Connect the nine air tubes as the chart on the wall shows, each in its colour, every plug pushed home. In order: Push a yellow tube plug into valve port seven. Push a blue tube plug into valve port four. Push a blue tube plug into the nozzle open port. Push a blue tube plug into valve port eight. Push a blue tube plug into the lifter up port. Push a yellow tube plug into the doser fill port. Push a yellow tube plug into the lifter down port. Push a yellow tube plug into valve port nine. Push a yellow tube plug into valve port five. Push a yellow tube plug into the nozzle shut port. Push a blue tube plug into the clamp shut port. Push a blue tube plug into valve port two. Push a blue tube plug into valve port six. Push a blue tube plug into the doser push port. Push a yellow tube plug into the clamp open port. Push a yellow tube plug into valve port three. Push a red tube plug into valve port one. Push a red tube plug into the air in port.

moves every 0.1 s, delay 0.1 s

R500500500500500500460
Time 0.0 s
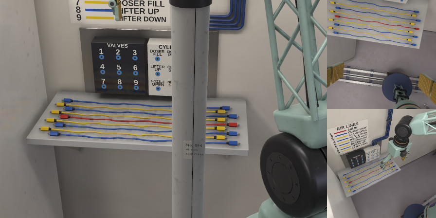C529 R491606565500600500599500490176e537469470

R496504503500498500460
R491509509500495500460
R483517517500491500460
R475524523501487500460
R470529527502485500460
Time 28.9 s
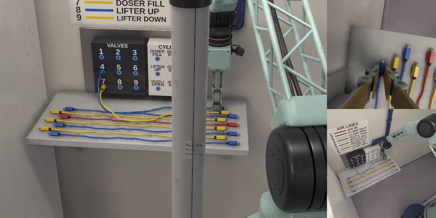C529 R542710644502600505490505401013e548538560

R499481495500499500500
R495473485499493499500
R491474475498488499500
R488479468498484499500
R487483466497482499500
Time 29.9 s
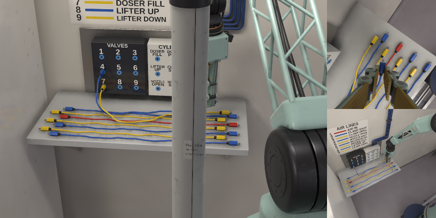C529 R531690615503600505541503409013e540512540

R482491480497481498500
R477496495497481499500
R473500508498481500500
R468504520499481500500
R466506528500482500500
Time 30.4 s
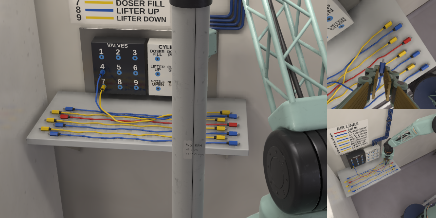C529 R518688615504600503571499430013e532513539

R465507531500482501500
R466507530501481501500
R466507530502481502500
R465507531502481502500
R466508531502482502500
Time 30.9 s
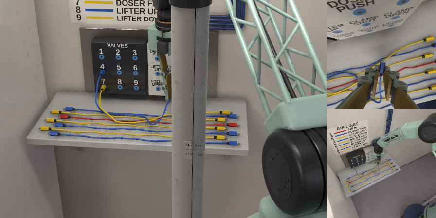C529 R501691630503600503590498456013e524523546

R468507530502482501500
R477508527503484501500
R487509523502487502500
R496509517502490502500
R500506511502494502500
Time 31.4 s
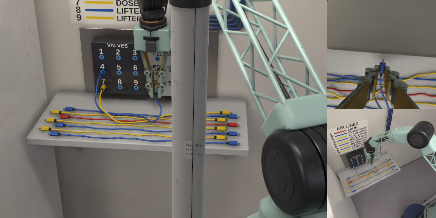C529 R489696645502600503599499485013e516537553

R501503505502497501500
hold
R501500500
hold
hold
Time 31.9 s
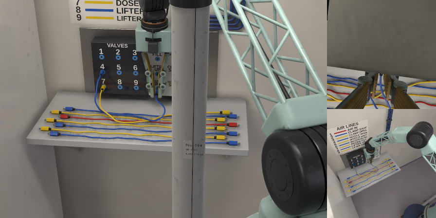C529 R489697647501600505599500489013e517538555

hold
R500500503
R500501507
R501501508
R501500508
R500499507
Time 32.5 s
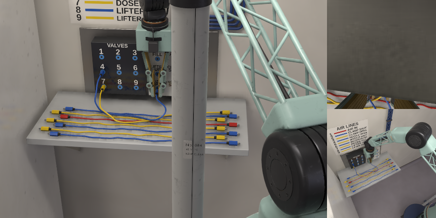C529 R490697649501600505599500489013e517540556

R500500508
R501500509
R501500510
hold
hold
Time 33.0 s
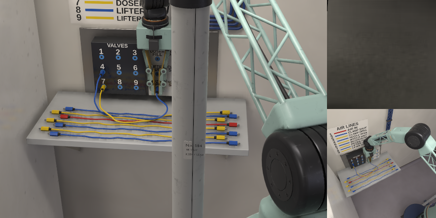C529 R490697652500600503599500489013e518543558

R500501503
R500501501502500500515
R500500500501500500509
hold
hold
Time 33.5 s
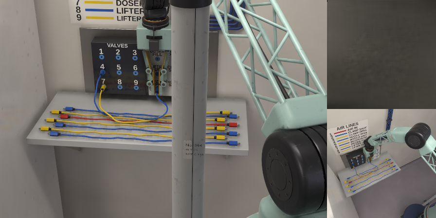C529 R490697652500600505599500489022e518542557

hold
hold
hold
R499490497
R499479494
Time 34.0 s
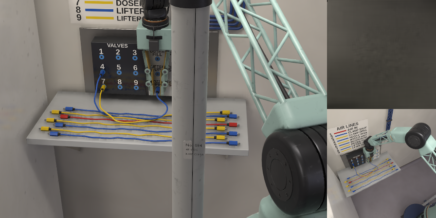C529 R490696651501600505599500489022e518541556

R499463490
R498455488
R493454484500497500500
R486460482499493500500
R476477480499488499500
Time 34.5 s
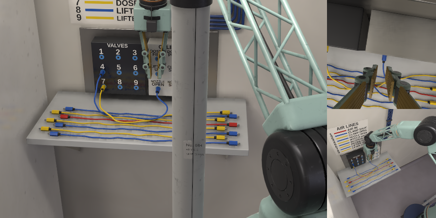C529 R486674644500600507600501494022e518524545

R468493480499483499500
R463501480499481499500
R464501480499481500500
R464500479499481500500
R464500479499481500500
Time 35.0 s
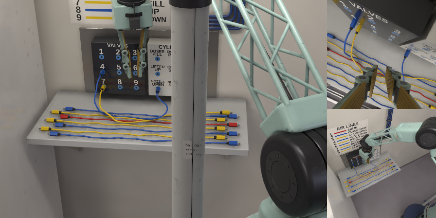C529 R467672633499600506596499528022e508521539

R464501480499481501500
R464500481499481501500
R464500481500481501500
R463500480500481501500
R464500480500481501500
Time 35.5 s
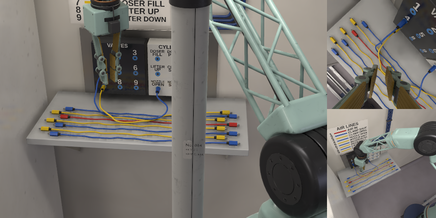C529 R447672623497600506579499561022e497521533

R464500481499482501500
R464500481499482501500
R464502482500481501500
R466506482500481501500
R469512482500481502500
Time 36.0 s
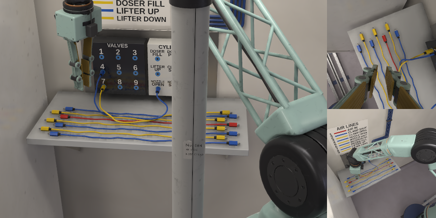C529 R429673614496600504556499583022e489523529

R474521484500481502500
R477529485500481502500
R480535486499482502500
R482536486500482502500
R484532487500484502500
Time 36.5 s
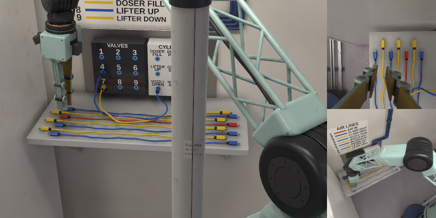C529 R415689605493600501519500598022e477532530

R486528489500487502500
R491520493500490501500
R494512495500493501500
R497505497
hold
